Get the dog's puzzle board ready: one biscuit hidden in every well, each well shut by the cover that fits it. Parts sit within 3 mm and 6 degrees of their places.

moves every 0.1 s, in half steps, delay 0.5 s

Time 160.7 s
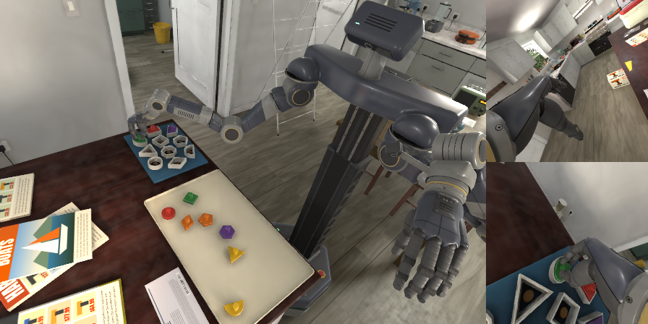C542 R405691489500600500407500536009t515535624i523558625m506558625r490543556l478542551e504663479 L575602305478591464547542577096t515512623i521394624m504394625r487393622l472396602e661614335

Rt500492500i500508500m500509500r500499502l500499501
R501500502t500487500i500510500m500511500r500500504l500500503
Rt500487500r500499504l500499503
R501500502t500489499i500504500m501505500r500498506l501498506
Rt500497500m501503500r500498505
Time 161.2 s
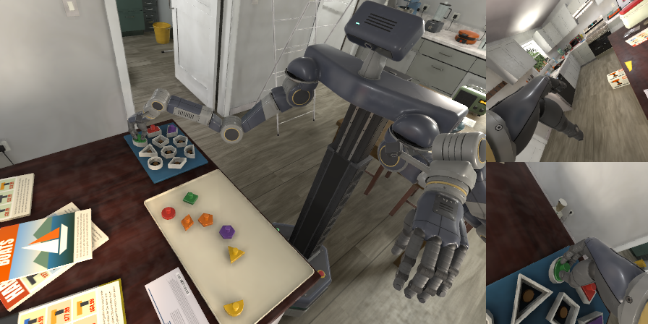C542 R405691489500600500407500536012t515533624i524561625m505560625r490543556l478542551e504663479 L575602305478591464547542577096t515512623i521394624m504394625r487393622l472396602e661614335

Rt500502500r500500503l500500503
Rt500504500r500500502l500500502
R501492502t500503500i501501500r500500502
R501480502
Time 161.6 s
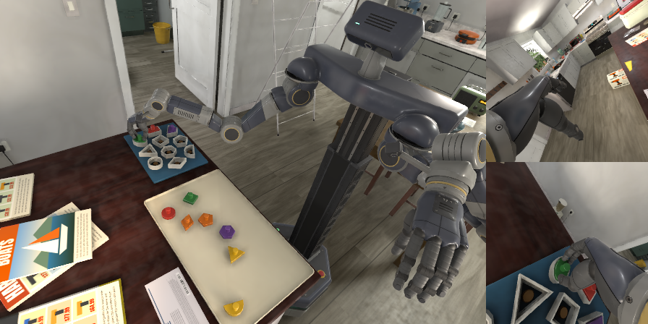C542 R405691489500600500407500536036t515520624i523571625m506571625r490542560l478541554e504663479 L575602305478591464547542577096t515512623i521394624m504394625r487393622l472396602e661614335

R512466489500498500500r500499501
R529460469500494500500m500499500
R550468445500488500500i499500500
R570484422500480500500
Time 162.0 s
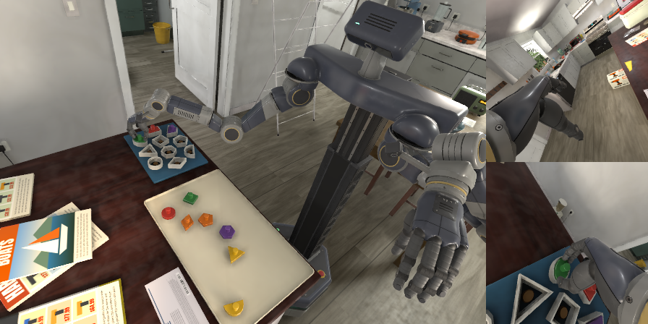C542 R405691489500600500407500536036t515520624i523571625m506573625r490541564l478540558e504663479 L575602305478591464547542577096t515512623i521394624m504394625r487393622l472396602e661614335

R581496410500474500500
R584500408500472500500
R584500408499470498500
R583500409500470497500
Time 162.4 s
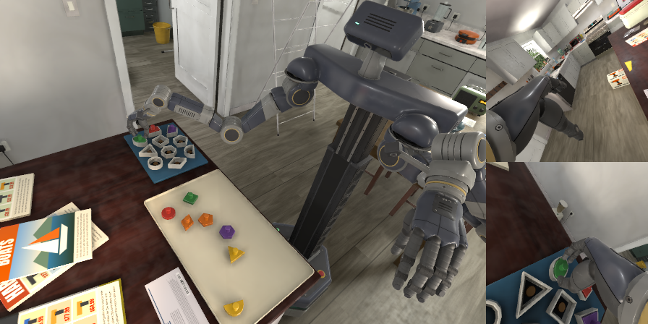C542 R409684484500600500406500533036t515521624i524572625m506573625r490540566l478539559e507665476 L575602305478591464547542577096t515512623i521394624m504394625r487393622l472396602e661614335

R583500409500470497500
R584500408499468498500
R584500408500468500500
R584500408500470500500
